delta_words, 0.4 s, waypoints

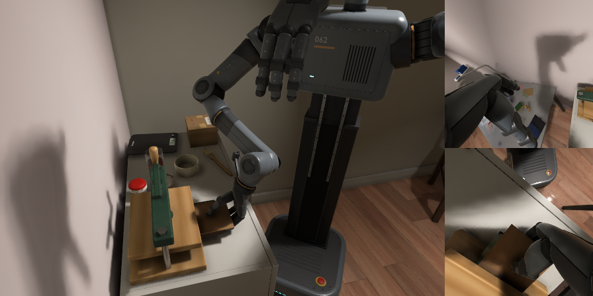R -29 657 636, -85 48 -19, 47 88 10, 20, tips 15 29 123, 25 66 125, 6 66 126, -14 67 123. L 92 157 457, 0 100 0, 42 0 91, 96, tips 17 13 122, 29 -106 123, 6 -107 125, -18 -107 121. Camera 700, 0 54 84, 100 0 0

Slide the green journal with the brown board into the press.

R left 2 down 3 near 2 tipaway 2 tipright 9 open 23t502485500i501515499m500515497r499514498 L right 0
